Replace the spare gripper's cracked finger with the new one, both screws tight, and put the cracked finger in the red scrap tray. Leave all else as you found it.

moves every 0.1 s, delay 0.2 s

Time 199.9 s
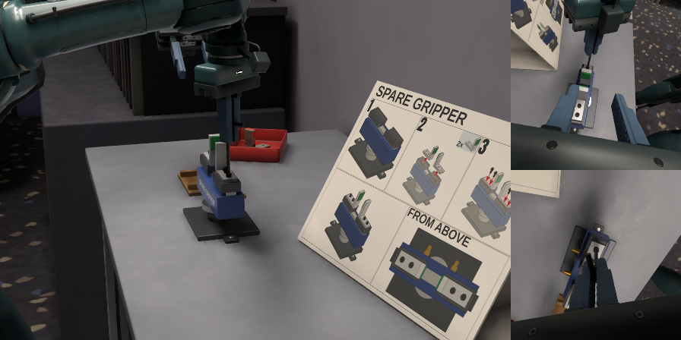C519 R490592565500600500430500429005e486524491 L476570601522558421404500472042e392537666

R499501500500558501500
R499501500500558500500e497490503
R499501501500558500500
R499501501500558500500
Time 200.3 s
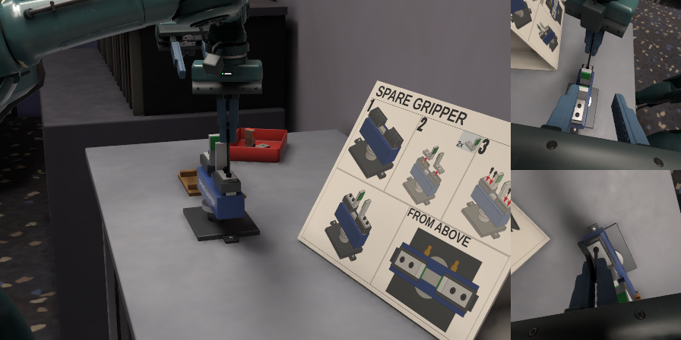C519 R490592565500600500400500510005e486521491 L476570601522558421404500472042e392537666

R499501501501558500500
R499501501501557500500
R500501501500557500500
R500501501500558500500e495488506
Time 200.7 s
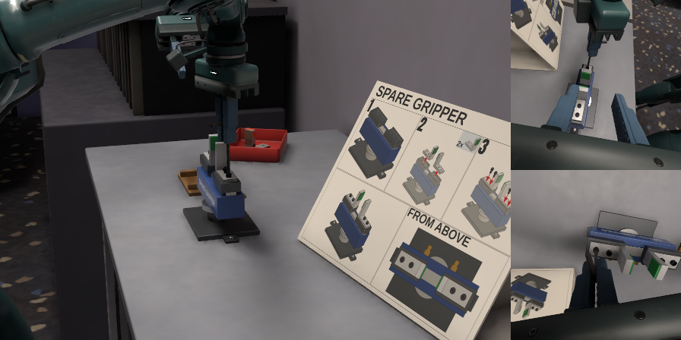C519 R489592565500600500445500584005e484517492 L476570601522558421404500472042e392537666

R500501501500559500500
R501501501500558500500
R501501501500558500500
R501501501500554500500
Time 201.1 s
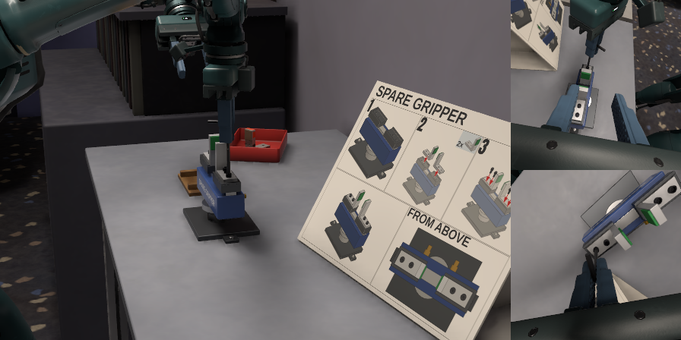C519 R489592566500600500530500595005e482512494 L475570601522558421404500472042e392537666

R501501500500534500500
hold
hold
R500501500
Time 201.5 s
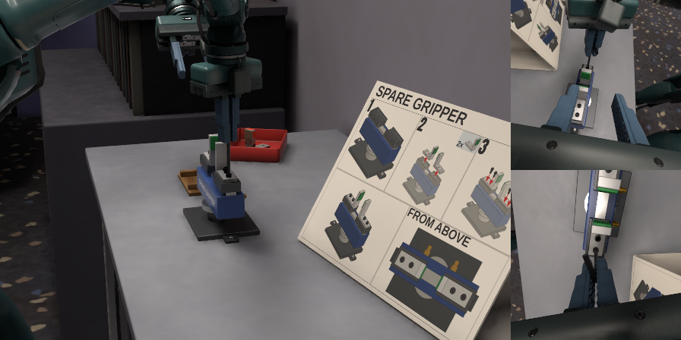C519 R490592566500600500580500560005e480509496 L475570601522558421404500472042e392537666

R500501500500499500500
R500501500500487500500
R500500500499476500500
R500495500499482500500
R500490500500489500500
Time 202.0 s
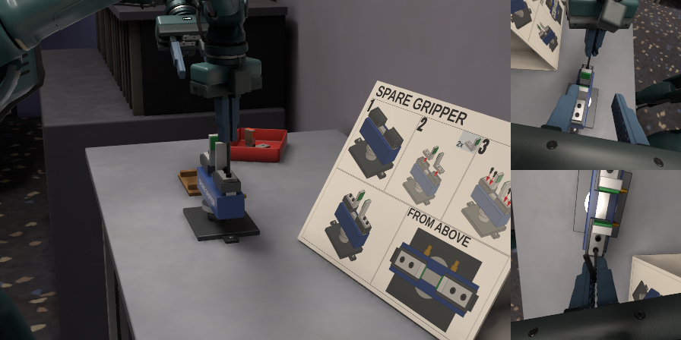C519 R490592566500600500575500566005e481509496 L476570601522558421404500472042e392537666

R500491500500474500500
R499496501500453500500
R499500502500444500500e504509498
R499500501500443500500
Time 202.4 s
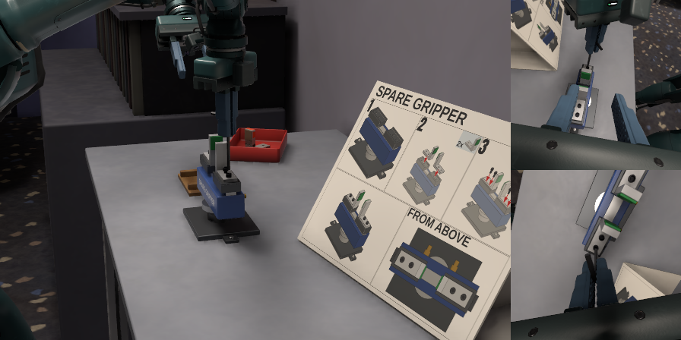C519 R489589566500600500550500587005e481510495 L475570601522558421404500472042e392537666

R499500501500442500500
R499500501500442500500
R500500502500442499500
R500500502500441499500
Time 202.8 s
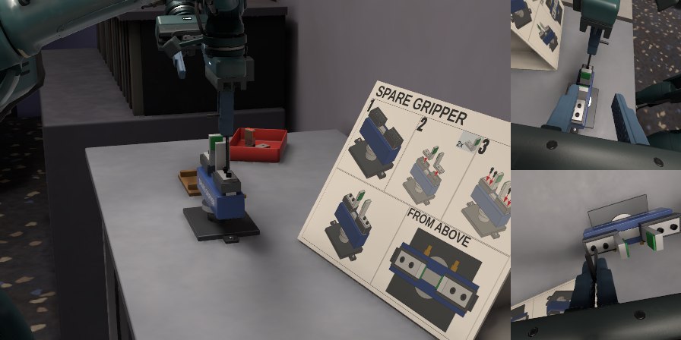C519 R489589566500600500466500594005e483514494 L476570601522558421404500472042e392537666

R500500502499441500500
R500500501499442500500e502507501
R500500502500442500500
R500500502500442500500
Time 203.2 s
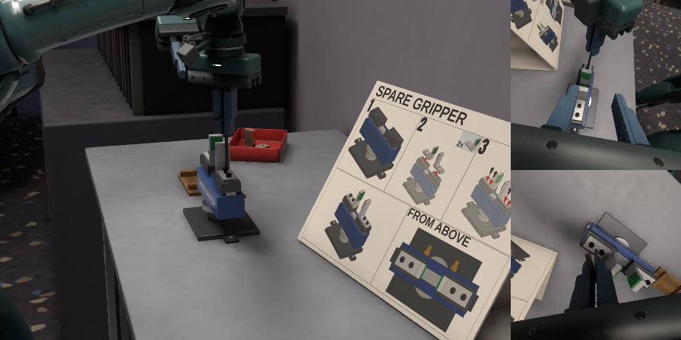C519 R489589567500600500405500532005e485519493 L476570601522558421404500472042e392537666

R501500502499442500500
R500500503499441500500
R500500503500442500500
R500500503500442500500e500503502
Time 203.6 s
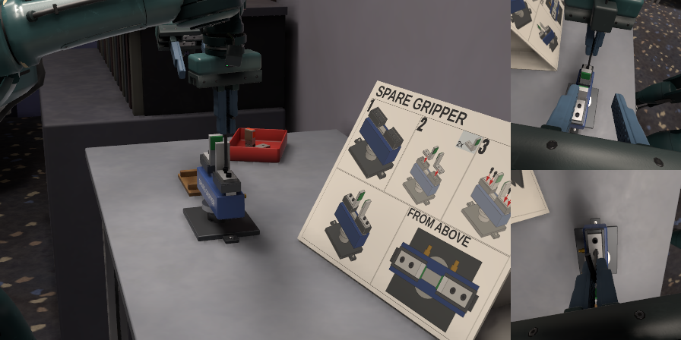C519 R489589568500600500415500447005e486523493 L476570601522558421404500472042e392537666

R500499503500442500500
R499500504499442500500
R499500504499441500500
R499500503500444500500
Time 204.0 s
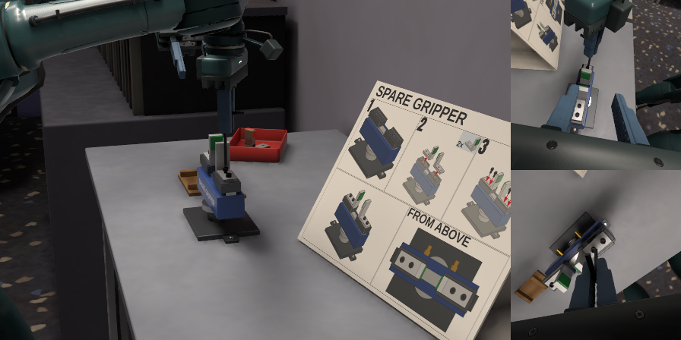C519 R489588569500600500488500401005e486525494 L476570601522558421404500472042e392537666

R500500502500456500500
R500501501500470500500
R500502500500485500500
R500503500
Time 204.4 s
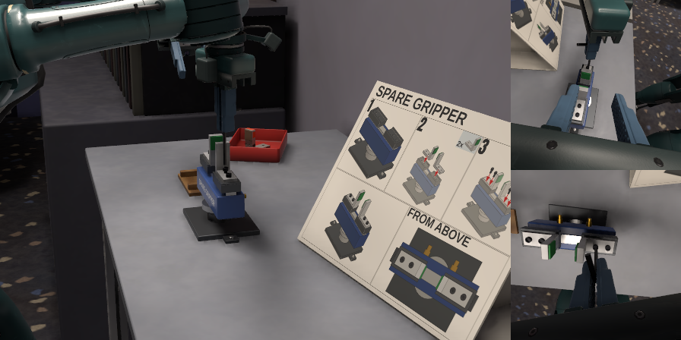C519 R489588571500600500563500423005e486528495 L476570601522558421404500472042e392537666

hold
R500501500500500500500
hold
hold
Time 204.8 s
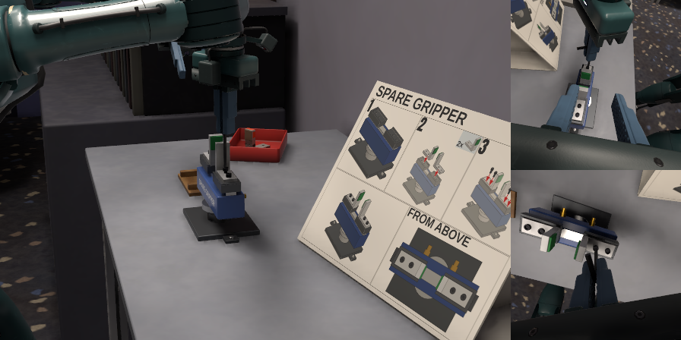C519 R489589571500600500573500432005e486529496 L476570601522558421404500472042e392537666

hold
R501500501
R501503501
R500505501
hold
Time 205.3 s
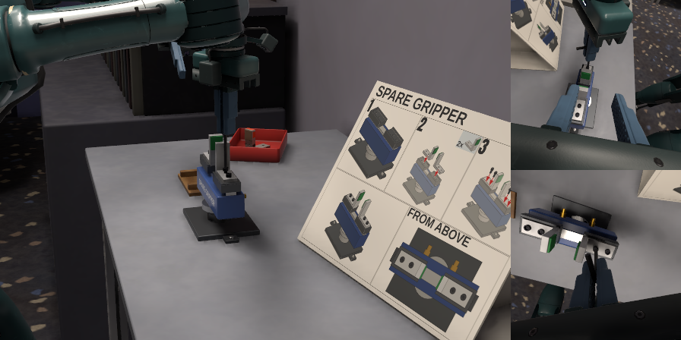C519 R489590571500600500573500432005e486529496 L476570601522558421404500472042e392537666

R500501500
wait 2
R500501499500524500500
R500501499500549500500e499493500
R500501499500557500500
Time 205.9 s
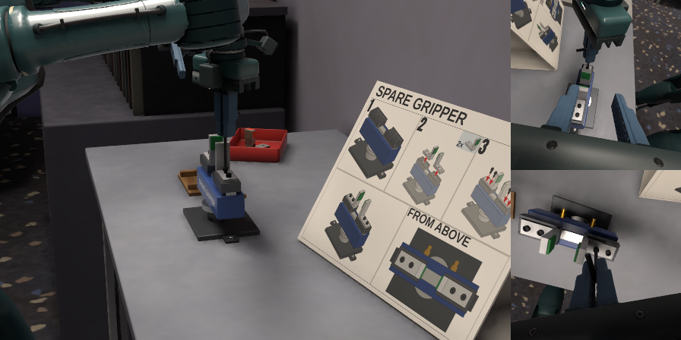C519 R489591571500600500573500432005e486529496 L476570601522558421404500472042e392537666

R500501499500558500500
R500501498500558500500
R499501499501558500500
R499501499501557500500
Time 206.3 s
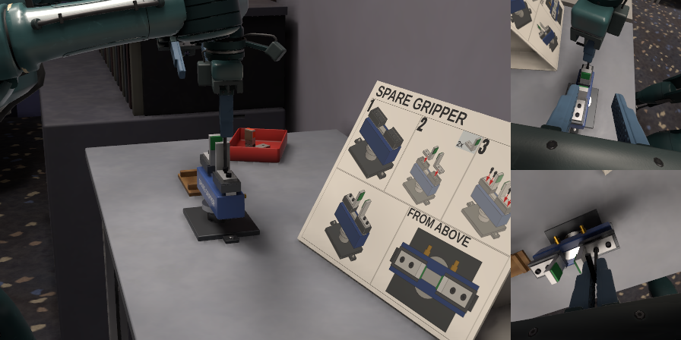C519 R489591571500600500501500400005e486527496 L476570601522558421404500472042e392537666

R499501499500557500500
R499501499500558501500e498492501
R499501500500558500500
R499501500500558500500
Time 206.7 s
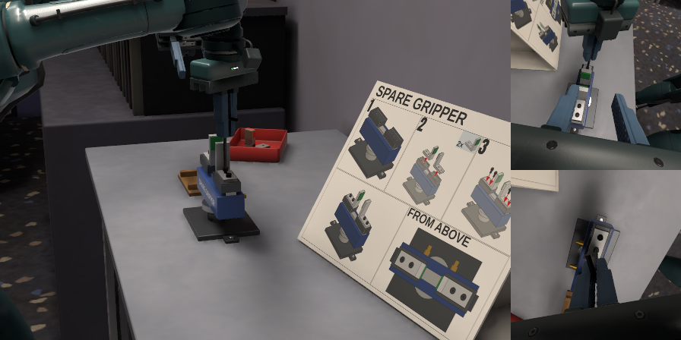C519 R489591570501600500424500436005e486525495 L476570601522558421404500472042e392537666

R499501500501558500500
R499501501501558500500
R499501501500558500500e497491504
R499501501500558500500
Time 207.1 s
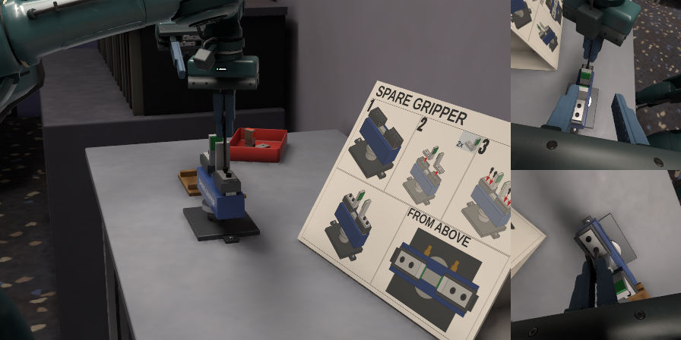C519 R488591570500600500402500519005e485521496 L476570601522558421404500472042e392537666

R500501501501557500500
R500501502501558500500
R500501502500557500500e495489506
R501501502500558500500
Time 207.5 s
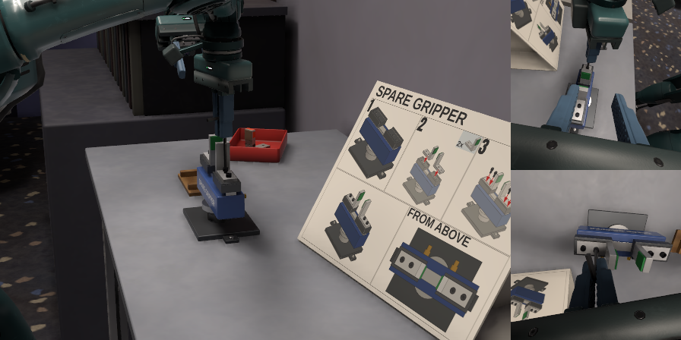C519 R488591570500600500453500588005e484518497 L475570601522558421404500472042e392537666

R501501501500558500500
R501501501501558500500
R501501501500557500500
R502501501500557500500
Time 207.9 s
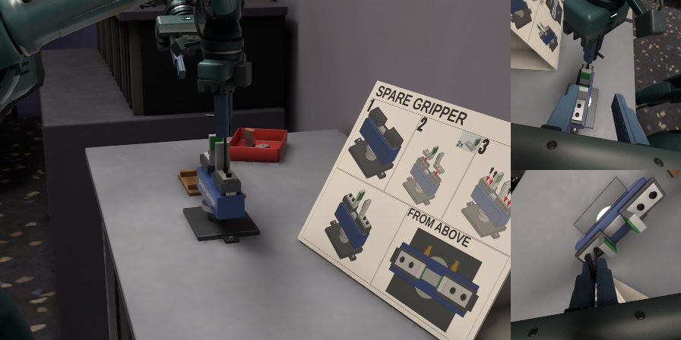C519 R488591571500600500528500596005e481513499 L475570601522558421404500472042e392537666

R502501500500554500500
R501501500500534500500
R501501500500511499500
hold
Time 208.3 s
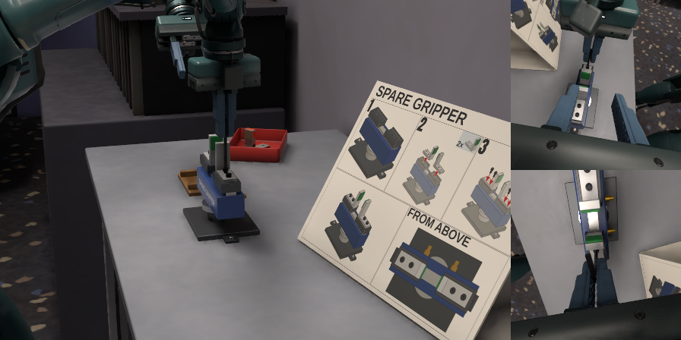C519 R488591571499600500595501530005e479509501 L475570601522558421404500472042e392537666

hold
R501498500500494500500
R500494500500485500500
R500494500500467499500
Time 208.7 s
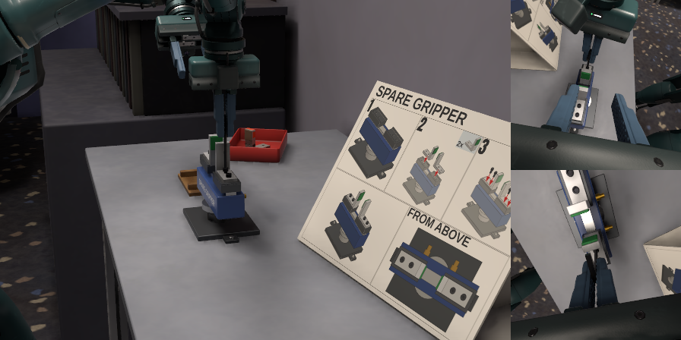C519 R488591571500600500598500520005e479508501 L475570601522558421404500472042e392537666

R499497499499450499500
R499500499499443500500
R499500499500442500500e505509496
R500500499500443500500
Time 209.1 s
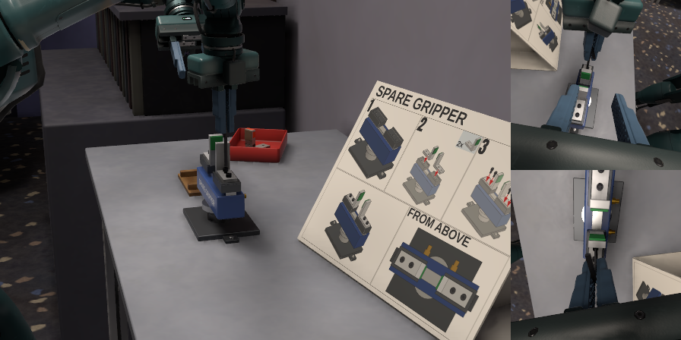C519 R488589571500600500577500563005e480510500 L476570601522558421404500472042e392537666

R500500499499442500500
R500499500500442500500
R500500499500442500500
R500500498500442500500
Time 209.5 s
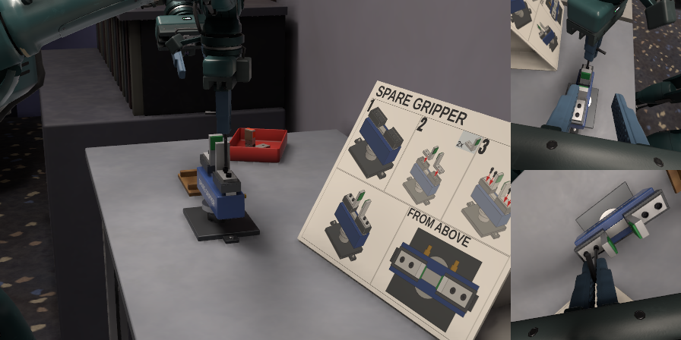C519 R488589571500600500511500599005e482515498 L476570601522558421404500472042e392537666

R500500499500442500500
R501500499499442500500
R501500500499442500500e501504499
R500500500500442500500
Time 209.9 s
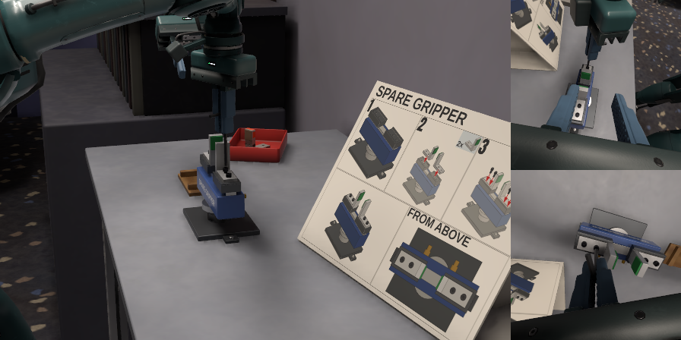C519 R488589570500600500422500562005e484519496 L476570601522558421404500472042e392537666

R500500500500442500500
R501500500500442500500
R502499500500442500500
R501500500500442500500
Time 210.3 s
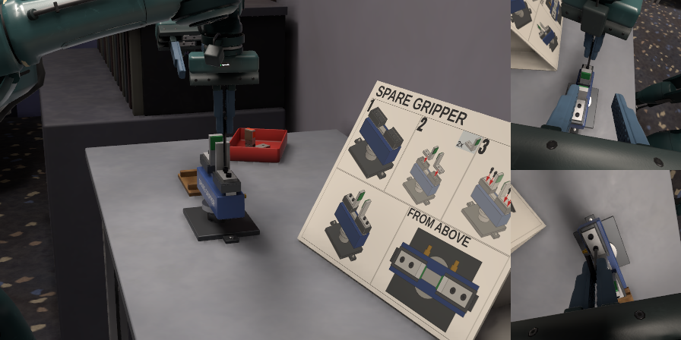C519 R488589570500600500402500478005e485522496 L476570601522558421404500472042e392537666

R501500500499442500500
R501500501499442500500
R500500501500442500500
R500499501500442500500
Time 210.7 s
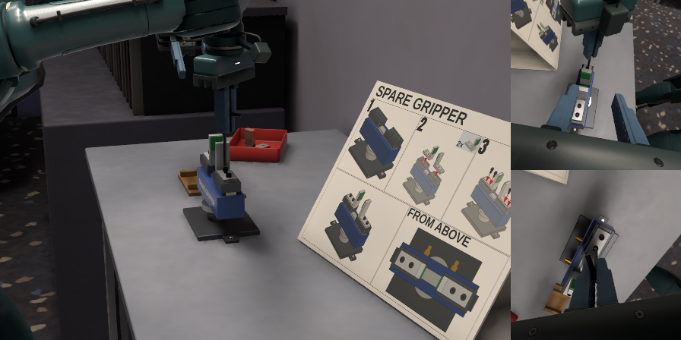C519 R489589570500600500456500410005e486526495 L476570601522558421404500472042e392537666

R500500501499443500500e500502502
R500500501499448500500
R500501501500458500500
R499502501500476500500
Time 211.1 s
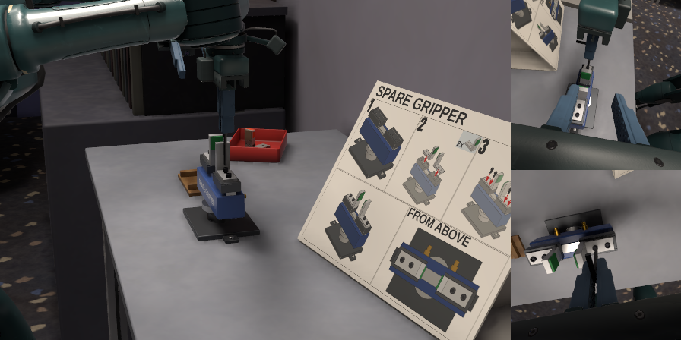C519 R489589571500600500541500409005e486528495 L476570601522558421404500472042e392537666

R500503500500492500500
R500502500500498500500
hold
hold
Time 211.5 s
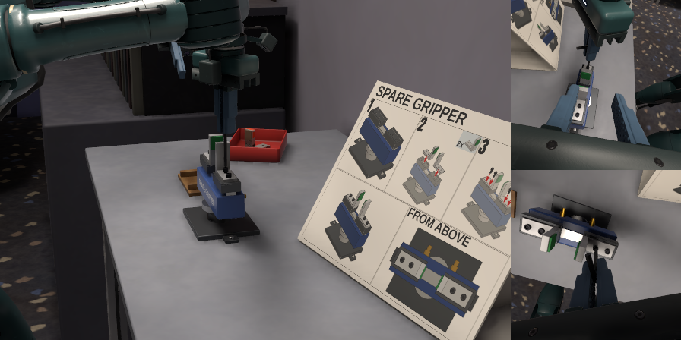C519 R489589571500600500574500432005e486529496 L476570601522558421404500472042e392537666

hold
R499501501
R499503501
R500505500
R500504500
hold
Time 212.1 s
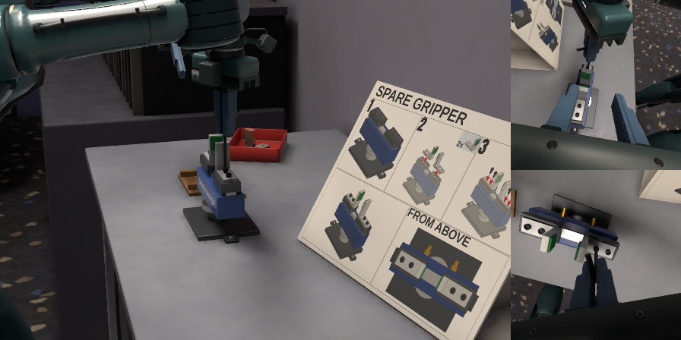C519 R489590571500600500574500433005e486530496 L476570601522558421404500472042e392537666

hold
R500501499500525500500
R500501499500549500500
R500502499500558500500
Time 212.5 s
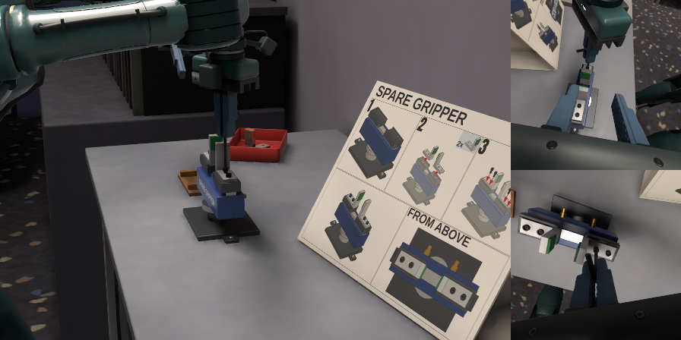C519 R489591571500600500574500433005e486530496 L476570601522558421404500472042e392537666

R500502499500558500500e499494499
R500502498501558500500
R499502499501557500500
R499502499500558501500
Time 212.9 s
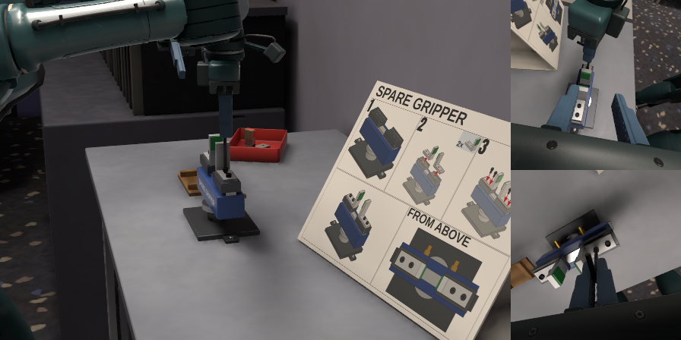C519 R489591571500600500491500400005e486528496 L475570601522558421404500472042e392537666

R499502499500558501500e498492501
R499501499500558500500
R499501500500559500500
R499502500500558500500
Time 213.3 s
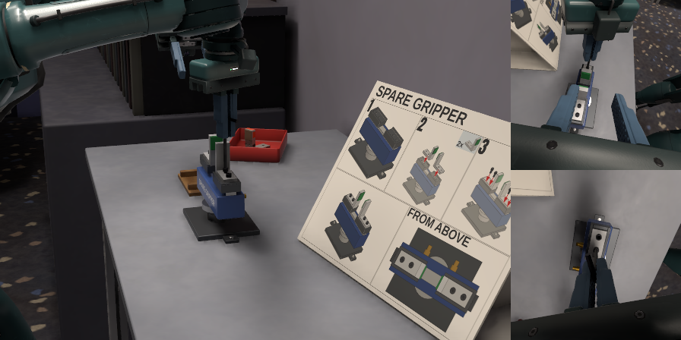C519 R489591570500600500417500444005e486525495 L475570601522558421404500472042e392537666

R499502500500558500500
R499502501501558500500
R499502501500558500500
R499502501500558500500
